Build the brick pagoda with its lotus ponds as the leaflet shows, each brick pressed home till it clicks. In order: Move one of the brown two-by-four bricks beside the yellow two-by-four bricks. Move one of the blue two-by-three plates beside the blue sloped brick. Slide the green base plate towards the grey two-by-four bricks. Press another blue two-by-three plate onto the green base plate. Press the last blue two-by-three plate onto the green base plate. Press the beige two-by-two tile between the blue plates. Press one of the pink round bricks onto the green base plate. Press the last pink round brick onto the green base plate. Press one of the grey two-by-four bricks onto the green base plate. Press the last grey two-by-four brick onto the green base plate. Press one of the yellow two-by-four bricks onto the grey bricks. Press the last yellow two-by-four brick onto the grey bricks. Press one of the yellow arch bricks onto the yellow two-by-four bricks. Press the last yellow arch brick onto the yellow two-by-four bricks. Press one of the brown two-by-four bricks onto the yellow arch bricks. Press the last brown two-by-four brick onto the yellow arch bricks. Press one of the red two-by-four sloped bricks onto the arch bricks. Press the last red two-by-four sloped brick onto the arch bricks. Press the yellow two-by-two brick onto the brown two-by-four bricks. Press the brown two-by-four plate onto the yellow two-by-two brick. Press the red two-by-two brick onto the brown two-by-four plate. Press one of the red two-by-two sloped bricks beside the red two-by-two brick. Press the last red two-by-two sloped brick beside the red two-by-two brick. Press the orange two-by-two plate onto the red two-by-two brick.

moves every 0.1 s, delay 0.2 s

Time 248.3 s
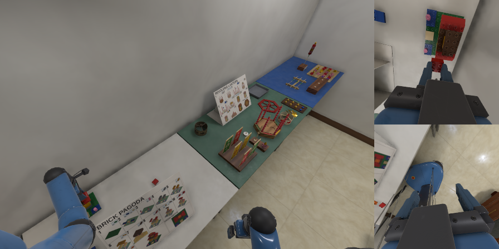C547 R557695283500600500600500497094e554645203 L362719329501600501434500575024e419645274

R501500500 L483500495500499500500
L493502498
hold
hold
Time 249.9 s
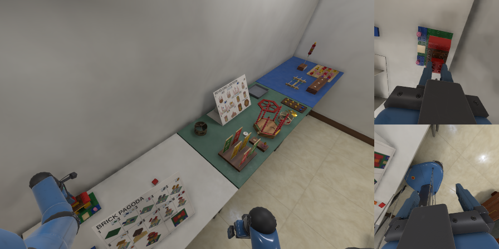C547 R557695283500600500600500497094e553645203 L350723326500600500433500574024e408639278

hold
hold
hold
hold
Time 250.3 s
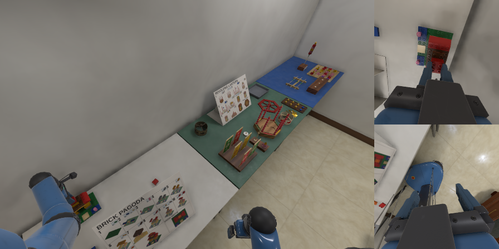C547 R557695283500600500600500497094e554645203 L350723326500600500433500574024e409640277

L500499500500500500510
L500499500500501501504
hold
L501500500500500500500
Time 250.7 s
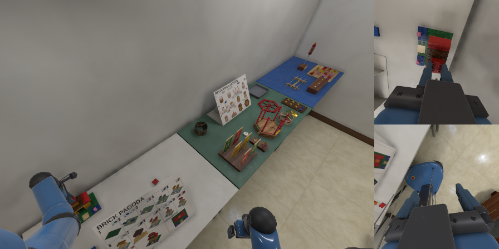C547 R557695283500600500600500497094e554645203 L350723326500600500433500574025e409640277

hold
hold
L500498500
L502492500
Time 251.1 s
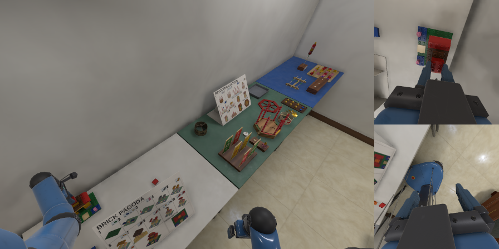C547 R557695283500600500600500497094e554645203 L350722326500600500433500574028e409640277

L507488502500503500500
L522493507500509500500
L538500514500515500500
L551506519500520500500
